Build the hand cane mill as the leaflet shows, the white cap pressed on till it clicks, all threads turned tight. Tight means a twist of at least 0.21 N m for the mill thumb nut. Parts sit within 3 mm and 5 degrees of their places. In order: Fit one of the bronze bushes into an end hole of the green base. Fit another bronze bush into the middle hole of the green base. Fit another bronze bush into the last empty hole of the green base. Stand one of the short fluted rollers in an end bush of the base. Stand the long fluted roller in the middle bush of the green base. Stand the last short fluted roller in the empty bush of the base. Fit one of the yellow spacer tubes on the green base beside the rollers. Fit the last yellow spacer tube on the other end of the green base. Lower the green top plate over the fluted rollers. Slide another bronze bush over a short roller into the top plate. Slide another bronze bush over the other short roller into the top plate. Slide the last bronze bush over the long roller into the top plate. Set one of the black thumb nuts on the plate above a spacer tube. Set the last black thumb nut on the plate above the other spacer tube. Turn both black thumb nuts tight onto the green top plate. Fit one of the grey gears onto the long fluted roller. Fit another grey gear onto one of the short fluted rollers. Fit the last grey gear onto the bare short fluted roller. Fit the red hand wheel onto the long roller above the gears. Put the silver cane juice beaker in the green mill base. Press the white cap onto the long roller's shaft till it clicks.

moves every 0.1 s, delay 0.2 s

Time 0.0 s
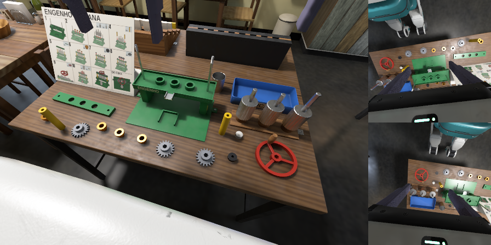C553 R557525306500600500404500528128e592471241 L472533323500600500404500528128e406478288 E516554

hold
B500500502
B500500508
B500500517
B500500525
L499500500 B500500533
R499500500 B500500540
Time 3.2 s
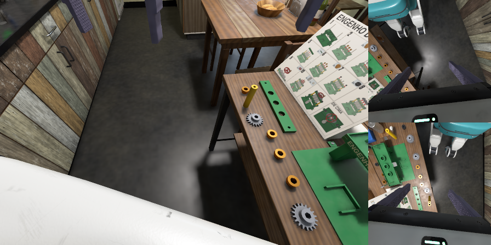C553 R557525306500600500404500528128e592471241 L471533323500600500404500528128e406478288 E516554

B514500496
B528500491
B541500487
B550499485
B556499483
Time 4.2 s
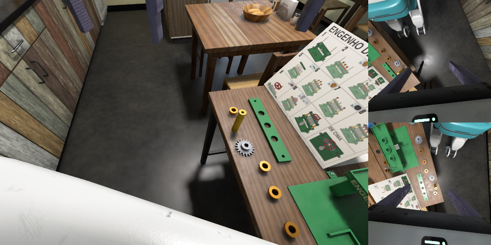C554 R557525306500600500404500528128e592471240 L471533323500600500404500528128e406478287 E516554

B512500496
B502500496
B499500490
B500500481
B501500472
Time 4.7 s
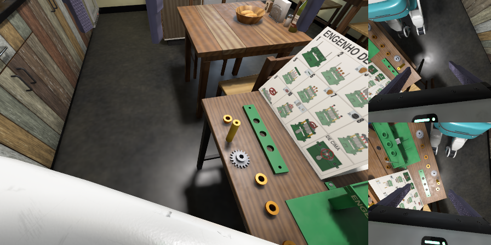C553 R557525306500600500404500528128e592471241 L472533323500600500404500528128e407478288 E516554

B501500464
R501500499 L501500500 B501500456
B501500449
B501500442
L501500500 B502500436
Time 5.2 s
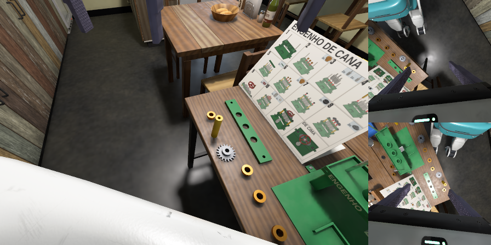C553 R558525306500600500404500528128e592471240 L472533323500600500404500528128e407478288 E516554

B502500432
B501500428
B501500424
R500499499 B502500422
B502500421
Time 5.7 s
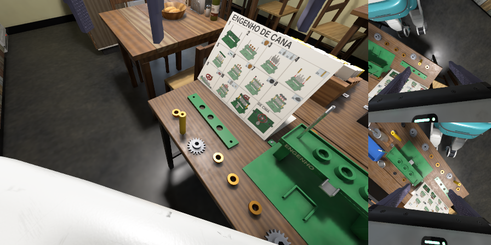C553 R558525306500600500404500528128e592471240 L472533323500600500404500528128e407478288 E516554

B501499421
B501499422
R501500499 B501500424
B501500427
R499500500 B502500430
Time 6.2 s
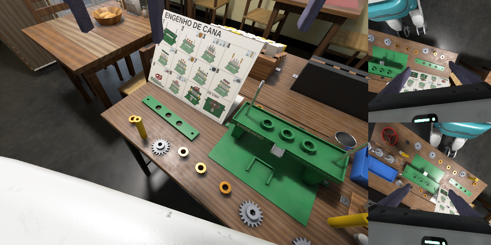C553 R558525306500600500404500528128e592471240 L472533323500600500404500528128e407478288 E516554

B502500435
B501500441
B500500448
B501500455
B501500462
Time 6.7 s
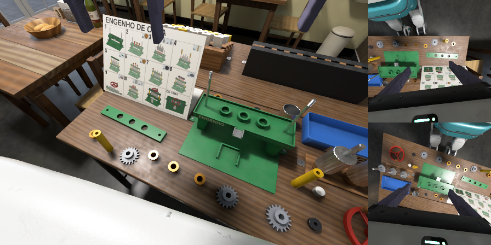C553 R558525306500600500404500528128e592471240 L472533323500600500404500528128e407478288 E516554

B501500470
R499500501 L499500500 B500500479
B500500488
L498500500
L499500500
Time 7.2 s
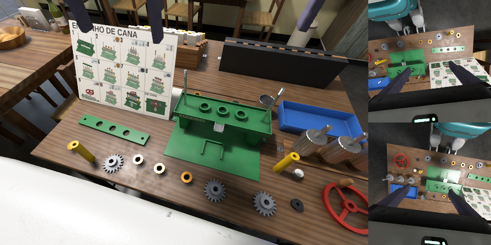C553 R558525306500600500404500528128e592471241 L472533323500600500404500528128e407478288 E516554

hold
hold
R500500500
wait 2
R503502500500506500460 L499505498500494500460e497504503
R508505500500512500460 L498512496500488500460e493509505
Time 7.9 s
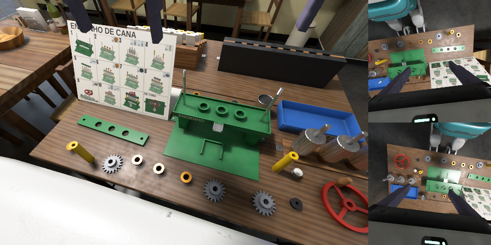C553 R557525306500600500404500528128e592471241 L472533323500600500404500528128e406478288 E516554

R521514500500519500460e517509496 L495527491500485500460e486516506
R535524499500524500500e530519496 L492542486500483500500e480520506
R543531499500524500500e534522494 L492551483500484500460e480520503
R546534500500522500460 L492555482500486500460e481522505
R546535499500519500460e530524492 L491556483499487500466e483525508
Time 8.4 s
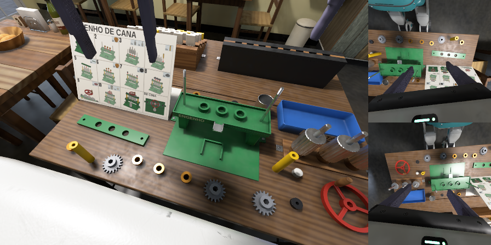C553 R569533306500600500418500557099e603478238 L469548318500600500400500503089e398487291 E516554

R545535499500518500460e529528492 L491556484499488500500
R545537500500517500460e527530493 L492555484500489500500
R544538500500516499465e525532494 L492555485500489500500e490528510
R542539499500516499500e522530494 L493556486500490500500e491537515
R540540500500517499500e519530493 L493557488500490499500e493539514
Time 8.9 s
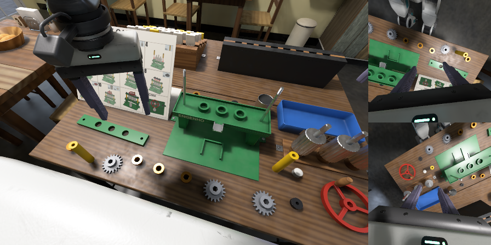C553 R595553306499600500444499583038e619493234 L464579309499600500402500479073e391500295 E516554

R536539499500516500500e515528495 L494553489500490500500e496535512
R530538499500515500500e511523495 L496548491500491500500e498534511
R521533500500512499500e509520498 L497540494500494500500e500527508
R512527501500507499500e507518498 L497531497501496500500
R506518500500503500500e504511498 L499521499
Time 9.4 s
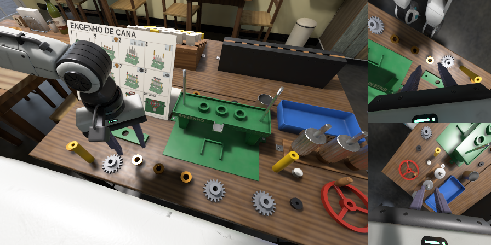C553 R614575305499600500472500596032e627508231 L461609303500600499408499462054e390519302 E516554

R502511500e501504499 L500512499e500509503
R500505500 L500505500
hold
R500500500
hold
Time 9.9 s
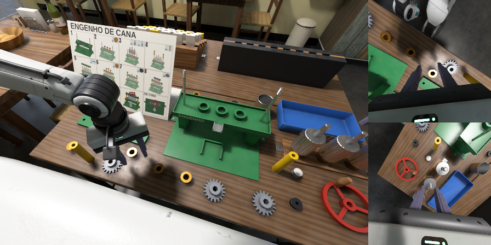C553 R617582305500600500476500597032e628511231 L461617302500600500409500459054e391523303 E516554

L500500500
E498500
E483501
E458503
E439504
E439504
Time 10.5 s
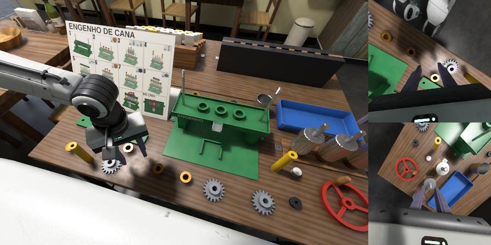C553 R614582310500600500472500596032e628511236 L458617301500600500410500456054e388523299 E514554

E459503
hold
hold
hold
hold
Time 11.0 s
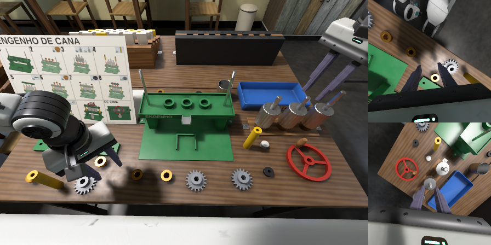C554 R592582335500600500450500587032e623510267 L443617289500600500423500436054e375523271 E500555

hold
hold
L496496503500503500500
L491491507500508500500
L483488513500518500500
L478489516500528500500
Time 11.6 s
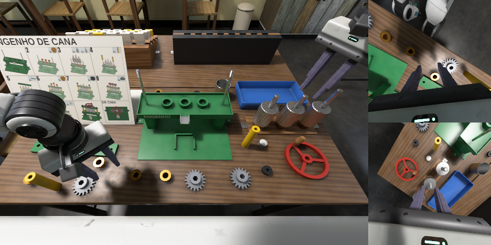C555 R591582336500600500449500586032e623510268 L441615290500600500420500440054e374522268 E500555

L480496514500531500500
L486504510500531500500e496508492
L491507507500526501500e497508497
L495507504500520501500
L498508501500511500500
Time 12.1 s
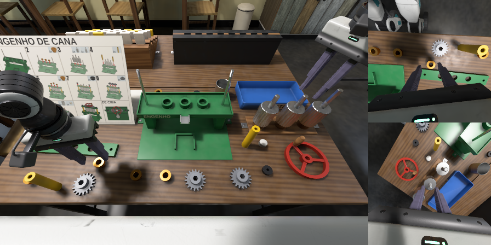C555 R591582336500600500449500586032e623510268 L432614297500600500401500490054e369525260 E500555

L500508500500504500500
hold
L500501500
hold
hold
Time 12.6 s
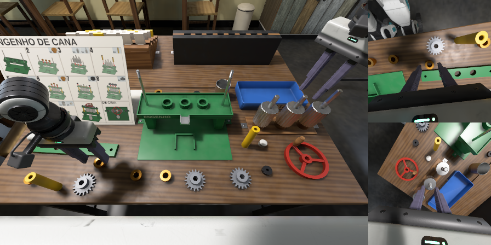C555 R591582336500600500449500586032e623511268 L431617297500600500400500500054e370526261 E500555

L500508500
L500516500
L500516500
L500512500
L500507500
hold
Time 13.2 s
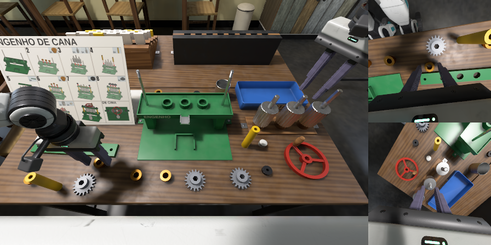C555 R591582336500600500449500586032e623511268 L431623297500600500400500500054e370528263 E500555

hold
L500500500500500500460
L500500500500500500460
L500500500500500500460
L500500500500500500460
hold
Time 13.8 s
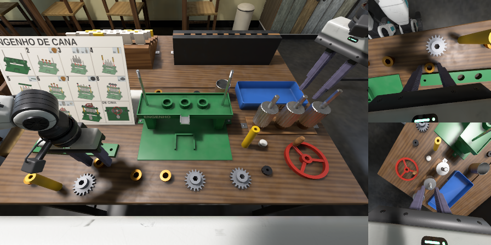C555 R591582336500600500449500586032e623511268 L431624297500600500400500500033e370528263 E500555

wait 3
L501492501500498500500
L504482503500495500500
L512471509500487500500
L521463516500479500500e512481518
L529460523500477500500
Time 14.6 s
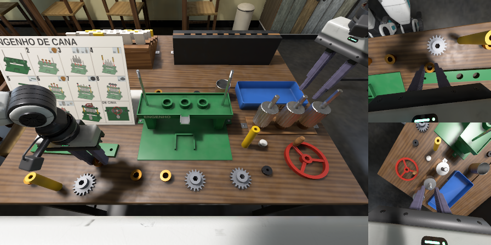C555 R591582336500600500449500586032e623511268 L433618298500600500400500493033e371526264 E500555

L534462528500477500500
L537466530500478500500
L538469531500478500500
L540472532500478499500e538481529
L541475533501478499500e540481526
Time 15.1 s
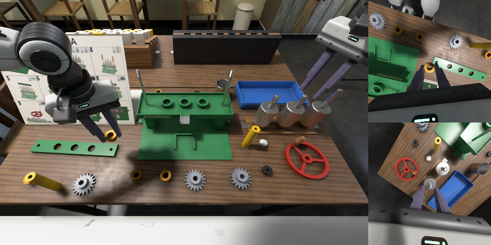C555 R591582336500600500449500586032e623510268 L450598313499600500412499452033e387514282 E500555

L542478535501478499500
L543483535501477500500
L541492533501476500500
L538500530501477499500
L528509524501481499500
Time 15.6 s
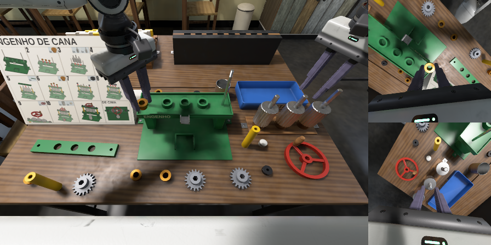C555 R591582336500600500449500586032e623510268 L474586331499600499442499419033e412508296 E500555

L518516516501486500500
L508516508501492500500
L501512503e502503501
L499506501
hold
